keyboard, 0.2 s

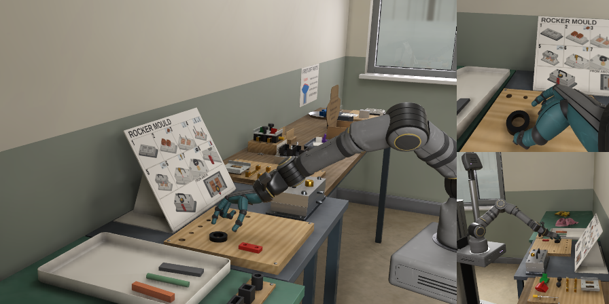R 2 523 1310, -43 75 -50, -75 0 66, 38, tips 12 5 104, 13 74 106, 5 37 62. Base. Camera 557, 1 25 97, 100 -2 0

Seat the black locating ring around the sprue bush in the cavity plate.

> a1 f2 s1 x1
